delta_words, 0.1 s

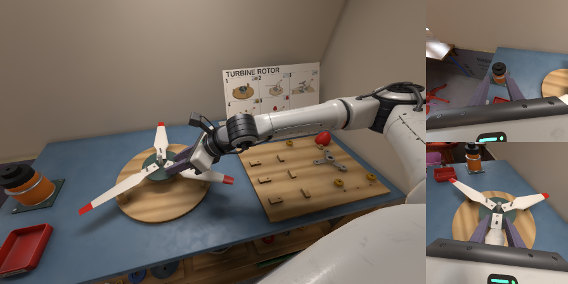R -121 403 347, -71 67 21, 28 0 96, 43. L -490 265 190, -43 67 61, 82 0 58, 43. Base. Head -28 42. Camera 490, 0 67 74, 100 0 0

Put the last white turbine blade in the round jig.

R up 9 tipaway 0 L right 0 B500500500
